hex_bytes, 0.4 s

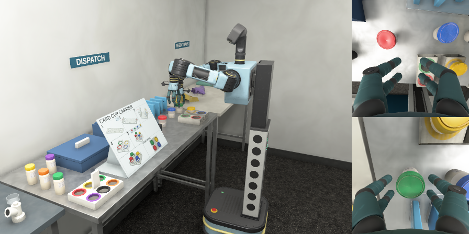R 26 610 2090, 0 100 0, -40 0 -91, 71, tips 19 -44 131, 19 43 131, -19 44 131, -19 -44 131. L -15 516 1836, -1 100 0, 41 0 91, 36, tips 19 26 131, 19 -26 131, -19 -26 131, -19 26 131. Base. Camera 1530, 0 32 95, 100 0 0

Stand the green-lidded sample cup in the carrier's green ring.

8008008008008008005C48008008008008008008008008008008008008D16E18AB8008008004127FE9388058006D28028006CF800800936803800800800
